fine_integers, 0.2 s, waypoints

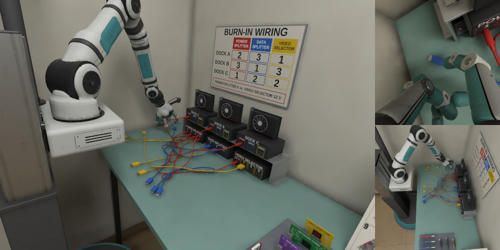R 586 305 862, 56 12 -82, -80 -17 -58, 39, tips 0 28 100, 25 -8 147, 16 22 108, -16 22 108, -25 -8 147. Base. Camera -43 -704 1305, 56 75 -36, 81 -58 6
58613,30459,86202,-20363,16415,-5200,3888,0,2821,10009,2523,-804,14679,1582,2214,10816,-1569,2185,10804,-2493,-819,14685,0,0,0

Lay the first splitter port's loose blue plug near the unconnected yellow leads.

59613,30628,84789,-20449,16436,-5164,3839,0,2782,9976,2533,-820,14675,1571,2209,10821,-1597,2156,10817,-2485,-827,14683,-23,1,-2
